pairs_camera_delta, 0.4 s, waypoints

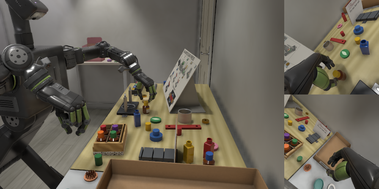R -187 95 600, 3 94 33, 100 -2 -3, 12, tips 15 33 125, 23 60 125, 6 60 126, -10 40 66, -21 39 60. L 20 20 1157, 4 94 35, -88 -13 46, 36, tips 15 -22 124, 24 -73 126, 6 -73 125, -10 -40 66, -22 -39 59. Base. Camera 1306, -3 -94 -33

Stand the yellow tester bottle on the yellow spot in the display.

R: position x=+0 y=+0 z=+0 rotation rx=+0.1 ry=+0.0 rz=+0.0 thumb thumb_x=+0 thumb_y=-1 thumb_z=+0 index index_x=+0 index_y=+1 index_z=+0 middle middle_x=+0 middle_y=+0 middle_z=+0 ring ring_x=+0 ring_y=+0 ring_z=-1 little little_x=+0 little_y=+0 little_z=-1 | L: position x=+1 y=+18 z=+6 rotation rx=+0.1 ry=+0.1 rz=-0.4 grip=-6 thumb thumb_x=+1 thumb_y=-5 thumb_z=-1 index index_x=-1 index_y=+3 index_z=+0 middle middle_x=+0 middle_y=+2 middle_z=+0 ring ring_x=+0 ring_y=+0 ring_z=+0 little little_x=+0 little_y=+0 little_z=+0 | base forward=+0 left=+0 turn_left=+0.0
